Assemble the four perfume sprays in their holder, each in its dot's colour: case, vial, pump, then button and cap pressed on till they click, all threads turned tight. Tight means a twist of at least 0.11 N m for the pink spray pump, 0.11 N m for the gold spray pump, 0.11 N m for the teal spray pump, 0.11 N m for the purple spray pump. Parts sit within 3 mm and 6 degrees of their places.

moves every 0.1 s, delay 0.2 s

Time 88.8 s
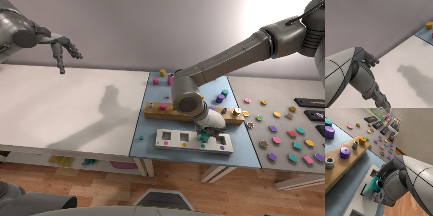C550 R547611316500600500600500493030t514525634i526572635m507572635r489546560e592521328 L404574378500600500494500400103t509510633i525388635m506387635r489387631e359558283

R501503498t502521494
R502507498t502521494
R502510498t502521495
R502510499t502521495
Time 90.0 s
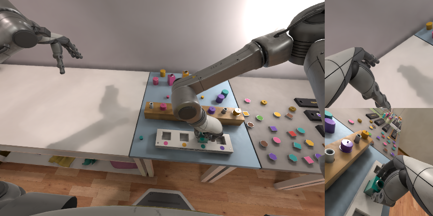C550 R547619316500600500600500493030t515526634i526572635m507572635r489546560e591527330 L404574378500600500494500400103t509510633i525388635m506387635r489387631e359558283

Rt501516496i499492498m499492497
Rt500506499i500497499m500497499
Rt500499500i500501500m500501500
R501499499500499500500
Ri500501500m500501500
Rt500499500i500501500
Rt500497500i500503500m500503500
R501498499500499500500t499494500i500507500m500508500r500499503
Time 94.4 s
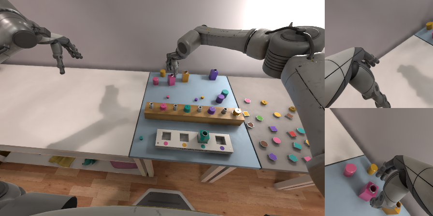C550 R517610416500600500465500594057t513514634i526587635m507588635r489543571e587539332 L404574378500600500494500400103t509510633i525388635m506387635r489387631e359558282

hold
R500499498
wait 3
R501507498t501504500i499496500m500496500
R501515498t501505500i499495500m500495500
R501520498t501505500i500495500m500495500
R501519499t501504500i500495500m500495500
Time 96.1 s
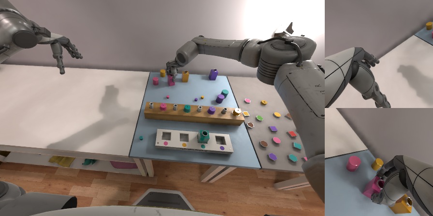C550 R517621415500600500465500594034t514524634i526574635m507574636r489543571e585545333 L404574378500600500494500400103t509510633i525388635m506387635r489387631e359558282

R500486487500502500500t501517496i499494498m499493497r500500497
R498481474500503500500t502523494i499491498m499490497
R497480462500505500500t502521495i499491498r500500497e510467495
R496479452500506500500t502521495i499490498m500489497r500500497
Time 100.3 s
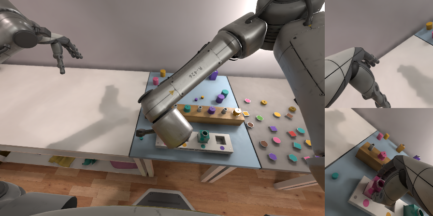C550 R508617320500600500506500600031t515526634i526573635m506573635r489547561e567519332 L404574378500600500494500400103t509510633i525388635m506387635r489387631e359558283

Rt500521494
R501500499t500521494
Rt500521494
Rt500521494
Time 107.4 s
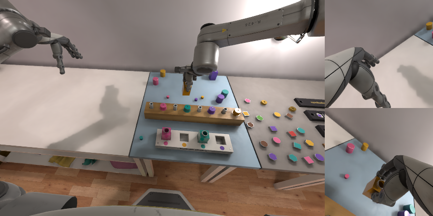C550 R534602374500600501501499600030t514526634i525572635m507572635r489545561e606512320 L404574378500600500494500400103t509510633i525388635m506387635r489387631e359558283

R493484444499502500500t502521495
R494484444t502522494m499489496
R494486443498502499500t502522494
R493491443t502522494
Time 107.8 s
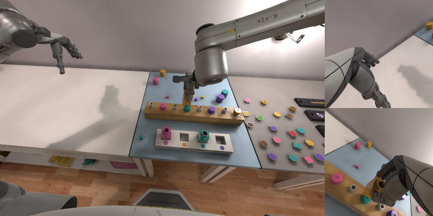C550 R531596351499600502503498600030t514525634i525572635m507572635r489547560e606503315 L404574378500600500494500400103t509510633i525388635m506387635r489387631e359558283

R493505446499501499500t502522494e478495509
R494520451499501500500t502522494e470505517
R496533461499502500500t502522494e467520525
R498538472t501522494
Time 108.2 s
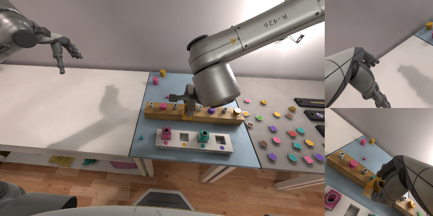C550 R529595329500600501505499600030t514525634i525572635m507572635r489547560e601498316 L404574378500600500494500400103t509510633i525388635m506387635r489387631e359558283

R499535481t501522494
R499525487t501522494
R500513492t501522494
R500504496t501522494
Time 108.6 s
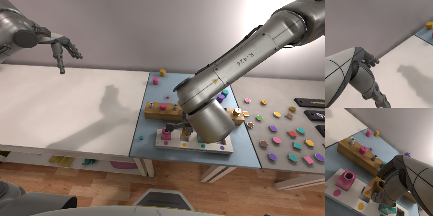C550 R528609319500600500507500600030t514525634i525572635m507572635r489547560e589508325 L404574378500600500494500400103t509510633i525388635m506387635r489387631e359558283

Rt501522494
Rt501522494i499490498
R501499499t501522494
Rt501522494
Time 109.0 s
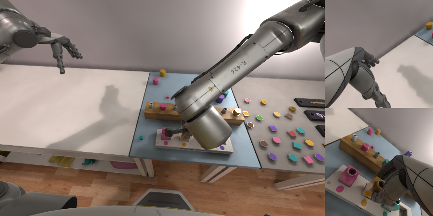C550 R528611318500600500507500600030t514525634i525572635m507572635r489547560e587512327 L404574378500600500494500400103t509510633i525388635m506387635r489387631e359558283

R502499499t501522494
Rt501522494
R502499499500501500500t501522494
R501499499t501522494
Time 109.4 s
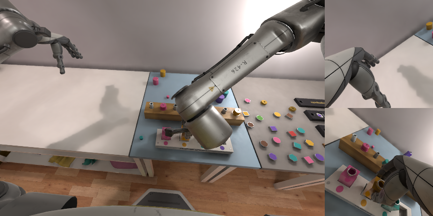C550 R528611318500600500507500600030t514525634i526572636m507572635r489547560e587512327 L404574378500600500494500400103t509510633i525388635m506387635r489387631e359558283

Rt501522494
Rt501522494
R501501500t501522494
R500505501t501522494
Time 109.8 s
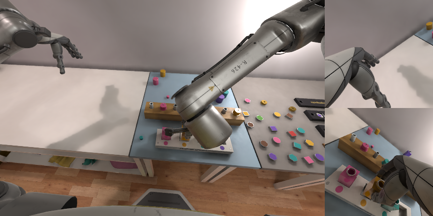C550 R528611318500600500508500600030t514525634i526572636m507572635r489547560e587512327 L404574378500600500494500400103t509510633i525388635m506387635r489387631e359558283

R500508501t501522494
R500510500t501522494
R501510499t501522494
R501511499t501522494
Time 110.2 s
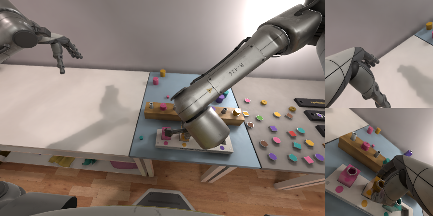C550 R528614319500600500508500600030t514525634i526572636m507572635r489547560e587514328 L404574378500600500494500400103t509510633i525388635m506387635r489387631e359558283

R501510499t501522494
R501507499t501522494
R501504499t501522494
Rt501522494
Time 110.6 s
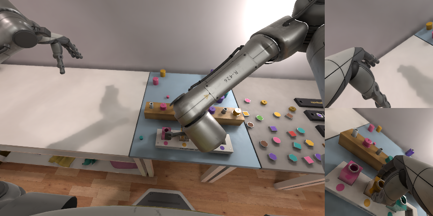C550 R528618319500600500508500600030t514525634i526572636m507572635r489547560e586518329 L404574378500600500494500400103t509510633i525388635m506387635r489387631e359558283

Rt501522494
Rt501522494
R501500499500499500500t501522494
Rt501522494
Rt501522494
Rt500511498i500495499m500494498
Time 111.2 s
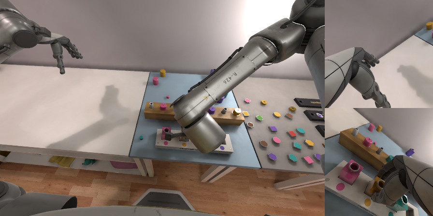C550 R528619319500600500507500600030t514525634i526572636m507572635r489547560e586519330 L404574378500600500494500400103t509510633i525388635m506387635r489387631e359558283

R501500499500501500500t500499500i500499500m500499500
Ri500501500m500501500
hold
Rt500500499i500502500m500501500
R500500499500501500500m500501500
R500499499t499496500i500505500m500506500
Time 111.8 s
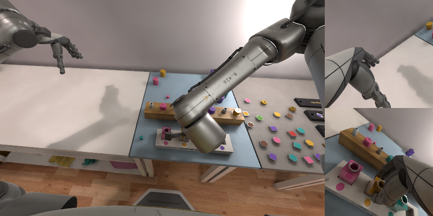C550 R528619319500600500508500600034t514523634i526574636m507574636r489547560e585519330 L404574378500600500494500400103t509510633i525388635m506387635r489387631e359558283

R501497499t499492501i500509500m500510500r500498505
R501492499t498490501i500511500m500512500
R501485498t499493500i500509500r500499506
R503478504501503501500t500498500r500499506
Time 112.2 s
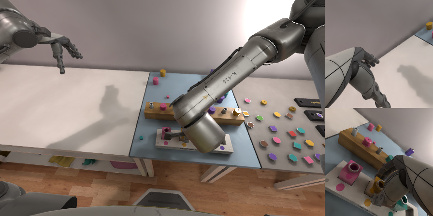C550 R528618319500600500509500600047t513518634i526581636m507582636r489546563e585519330 L404574378500600500494500400103t509510633i525388635m506387635r489387631e359558283

R509473513501508502500r500499505
R517477526500513503500r500498504e531478482
R524485538501516504500r500499502
R527493545501518504500
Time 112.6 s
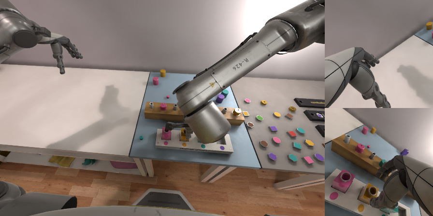C550 R530609322499600501516500599057t513514634i526587636m507587636r489544570e590512327 L404574378500600500494500400103t509510633i525388635m506387635r489387631e359558283

R529497548502519504500
R529499548502519504500
R528499547503518504500
R528498547503518503500
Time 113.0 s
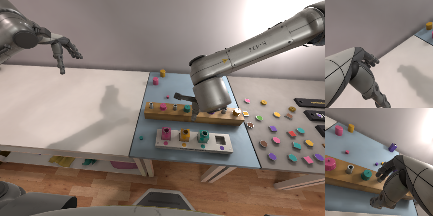C550 R540607341493600503540500592057t513514634i526587636m507587636r489543571e604510320 L404575378500600500494500400103t509510633i525388635m506387635r489387631e359558283

R529498547503519503500e510505496
R528498547504519503500
R528498547504519503500
R528498547504518503500
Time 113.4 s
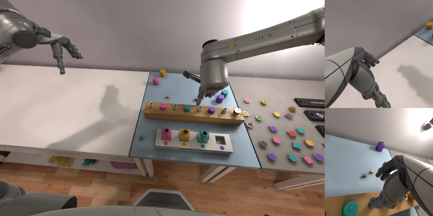C550 R551607361490599508563501578057t513514634i526587636m507587636r489543571e611512317 L404574378500600500494500400103t509510633i525388635m506387635r489387631e359558283

R528499547504519503500
R527499547505519502500
R527499547505518502500
R526498547505518502500
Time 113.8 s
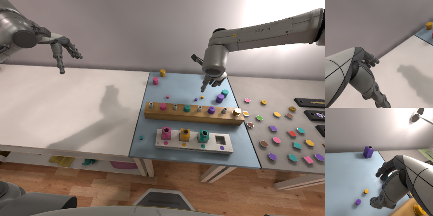C550 R562606382489598515581501558057t513514634i526587636m507587636r489543571e612516317 L404574378500600500494500400103t509510633i525388635m506387635r489387631e359558283

R527498546505519502500
R526499547505519501500
R526501546505518501500
R524504545505517500500
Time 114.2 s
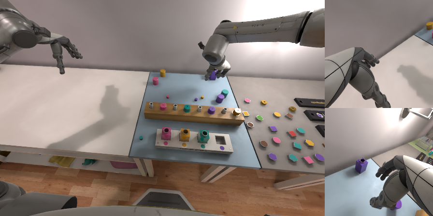C550 R573606402491597523594501535057t513514634i526587636m507587636r489543571e608522321 L404574378500600500494500400103t509510633i525388635m506387635r489387631e359558283

R523507541505517500500
R519509534505514500500
R514510525504511500500
R508507515503507499500
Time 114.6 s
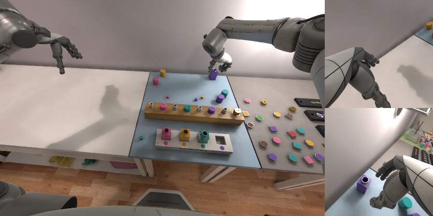C550 R583608420496596529599501511057t513514634i526588636m507588636r489543571e598531328 L404574378500600500494500400103t509510633i525388635m506387635r489387631e359558282

R503503506
hold
hold
hold
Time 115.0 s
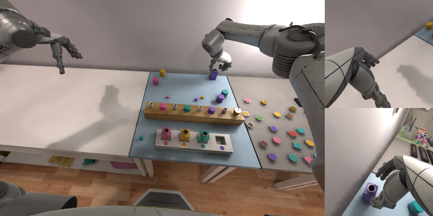C550 R586610426499595532600500503057t513514634i526588636m507588636r489543571e591537331 L404574378500600500494500400103t509510633i525388635m506387635r489387631e359558282

hold
hold
R499500498
hold
hold
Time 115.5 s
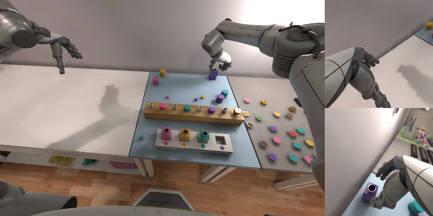C550 R586610426500595532600500503057t513514634i526588636m507587636r489543571e590537331 L404574378500600500494500400103t509510633i525388635m506387635r489387631e359558282

hold
R500507501t501503500i500496500m500496500
R500515503500499501500t501505500i500495500m500495500
R500520504i500495500m500494500
R501519504t501504500i500494500m500494500
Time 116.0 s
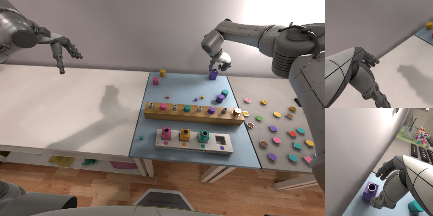C550 R586611427500595533600500503056t513514634i526587636m507587636r489543571e590538332 L404574378500600500494500400103t509510633i525388635m506387635r489387631e359558282

R501514503t501504500i500494500m500494500
R500510502t501504500i500494500m500494500
Rt501504500i500494500m500494500
Rt501505500i500494500m500494500
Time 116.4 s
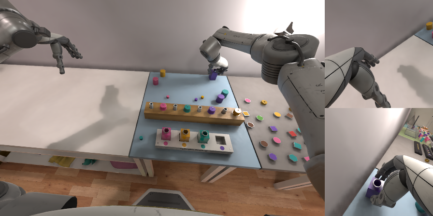C550 R585619429498595532600500504043t514520634i526579636m507579636r489543571e586544332 L404574378500600500494500400103t509510633i525388635m506387635r489387631e359558282

Ri500493500m500494500
Rt500500499i500496500m500499500
Rt501509498i499496498m500496498r500500499
Rt502518496i498493498m499493497r500500497
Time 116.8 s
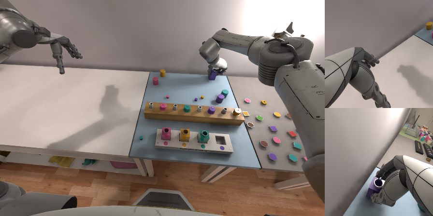C550 R585620429499595532600500504033t514523635i526573636m507573636r489543571e586546333 L404574378500600500494500400103t509510633i525388635m506387635r489387631e359558282

R500495497t502524494i498490497m499490496
R500488495t502523494r500500497
R499481486500501500500t502522495i499488497m500489496r500500497
R497479473t502522495r500500497
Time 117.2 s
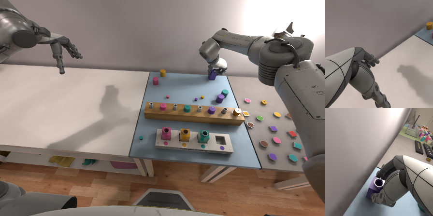C550 R585620429499595532600500504031t514525634i525572636m507572635r489543569e586545333 L404574378500600500494500400103t509510633i525388635m506387635r489387631e359558282

R494480459500501500500t502522495r500500497
R493483450500501500500t502522494r500501497
R491486446499502500500t502522494r500501497
R491488445t501522494r500501497
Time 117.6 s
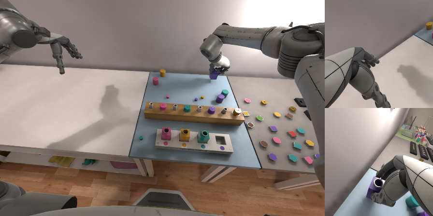C550 R584613420499594533600500503030t514525634i526572636m507572635r489543565e595535329 L404574378500600500494500400103t509510633i525388635m506387635r489387631e359558282

R491488445t501522494r500501498e519477486
R491487445499501500500t501522494
R491487444499502501500t501522494r500502499
R491488444t501522494
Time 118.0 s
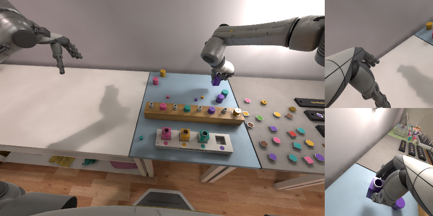C550 R580608398500594533600500501030t514525634i526572636m507572635r489545561e606524323 L404574378500600500494500400103t509510633i525388635m506387635r489387631e359558282

R491488445499502500500t501522494
R491488445t501522494
R491488445498502500500t501522494
R491488445498502500500t501522494
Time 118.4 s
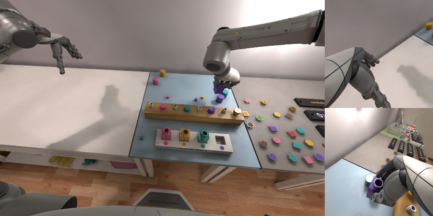C550 R576603376500594534600500499030t514525634i526572636m507572635r489547560e613517317 L404574378500600500494500400103t509510633i525388635m506387635r489387631e359558283

R491488445499502500500t501522494e503489493
R491488445t501522494e501488494
R491489444499502500500t501522494
R490490445t501522494e492486500
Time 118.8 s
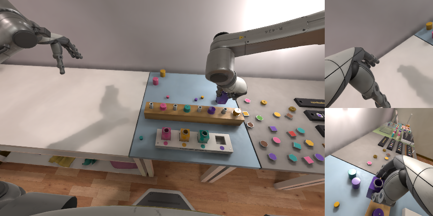C550 R573598354501594534600500497030t514525634i526572636m507572635r489547560e616512313 L404574378500600500494500400103t509510633i525388635m506387635r489387631e359558283

R491499446t501522494e484487505
R491512448499502500500t501522494e480498513
R493525454t501522494
R494533465t501522494e474521524
